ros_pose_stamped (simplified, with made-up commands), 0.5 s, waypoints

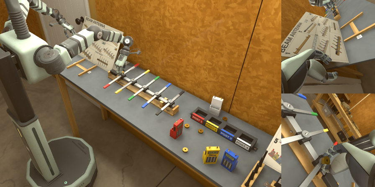R 499 -239 88, 1 1 -100, -98 -19 -1, 19, tips 7 24 104, 21 53 105, 5 57 106, -8 36 47. L 520 362 130, 0 0 -100, -50 86 0, 35, tips 13 -16 104, 20 -63 105, 6 -64 106, -8 -34 56. Base. Camera -375 -1242 1031, 55 53 -65, 68 -73 -2
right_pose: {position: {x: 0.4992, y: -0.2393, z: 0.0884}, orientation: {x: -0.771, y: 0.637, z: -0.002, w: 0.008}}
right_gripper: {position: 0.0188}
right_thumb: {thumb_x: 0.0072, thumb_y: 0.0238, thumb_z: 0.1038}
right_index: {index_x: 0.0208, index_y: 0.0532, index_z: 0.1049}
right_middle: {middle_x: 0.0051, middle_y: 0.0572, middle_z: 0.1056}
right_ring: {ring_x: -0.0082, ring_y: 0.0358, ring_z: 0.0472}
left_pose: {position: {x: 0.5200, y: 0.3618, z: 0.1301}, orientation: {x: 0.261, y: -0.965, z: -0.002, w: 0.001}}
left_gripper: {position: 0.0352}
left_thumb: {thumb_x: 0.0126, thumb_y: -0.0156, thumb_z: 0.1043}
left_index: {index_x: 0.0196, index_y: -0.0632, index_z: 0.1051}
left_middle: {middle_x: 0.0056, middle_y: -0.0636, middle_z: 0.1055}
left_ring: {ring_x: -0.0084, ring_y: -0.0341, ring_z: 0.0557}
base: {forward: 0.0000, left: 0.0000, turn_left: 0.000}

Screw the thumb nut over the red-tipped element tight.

right_pose: {position: {x: 0.4991, y: -0.2375, z: 0.0890}, orientation: {x: -0.757, y: 0.654, z: 0.003, w: 0.007}}
right_gripper: {position: 0.0280}
right_thumb: {thumb_x: 0.0094, thumb_y: 0.0174, thumb_z: 0.1041}
right_index: {index_x: 0.0200, index_y: 0.0593, index_z: 0.1050}
right_middle: {middle_x: 0.0060, middle_y: 0.0618, middle_z: 0.1053}
right_ring: {ring_x: -0.0082, ring_y: 0.0359, ring_z: 0.0471}
left_pose: {position: {x: 0.5197, y: 0.3628, z: 0.1300}, orientation: {x: 0.261, y: -0.965, z: -0.001, w: 0.001}}
left_gripper: {position: 0.0351}
left_thumb: {thumb_x: 0.0128, thumb_y: -0.0162, thumb_z: 0.1044}
left_index: {index_x: 0.0196, index_y: -0.0629, index_z: 0.1055}
left_ring: {ring_x: -0.0083, ring_y: -0.0341, ring_z: 0.0553}
